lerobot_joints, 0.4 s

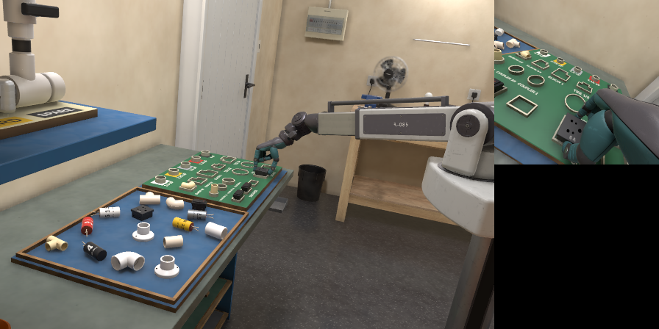R joints 48 77 142 39 -56 -44, 589 -411 854, 10 26 -96, 97 -26 3, 21, tips 14 17 122, 15 72 123, 7 33 70, -8 28 64, -17 31 56. Torso joints 678. Base. Camera 622 1097 1337, 1 -95 -30, -99 -5 11
{"j1.pos": 47.6, "j2.pos": 77.1, "j3.pos": 141.8, "j4.pos": 39.3, "j5.pos": -55.6, "j6.pos": -44.3, "grip.pos": 22, "thumb_x.pos": 14.3, "thumb_y.pos": 16.6, "thumb_z.pos": 122.0, "index_x.pos": 15.1, "index_y.pos": 71.9, "index_z.pos": 123.1, "middle_x.pos": 7.0, "middle_y.pos": 32.5, "middle_z.pos": 69.8, "ring_x.pos": -7.7, "ring_y.pos": 28.5, "ring_z.pos": 64.3, "little_x.pos": -16.8, "little_y.pos": 31.2, "little_z.pos": 56.4, "t1.pos": 678.1, "forward.pos": 0.0, "left.pos": 0.0, "turn_left.pos": 0.0}

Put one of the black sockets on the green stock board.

{"j1.pos": 47.6, "j2.pos": 77.1, "j3.pos": 143.2, "j4.pos": 39.5, "j5.pos": -55.9, "j6.pos": -44.7, "grip.pos": 24, "thumb_x.pos": 14.8, "thumb_y.pos": 14.9, "thumb_z.pos": 122.0, "index_x.pos": 14.8, "index_y.pos": 73.4, "index_z.pos": 123.1, "middle_x.pos": 6.9, "middle_y.pos": 32.2, "middle_z.pos": 70.1, "ring_x.pos": -7.8, "ring_y.pos": 28.5, "ring_z.pos": 64.2, "little_x.pos": -17.0, "little_y.pos": 31.3, "little_z.pos": 56.8, "t1.pos": 678.1, "forward.pos": 0.2, "left.pos": -0.1, "turn_left.pos": 0.0}
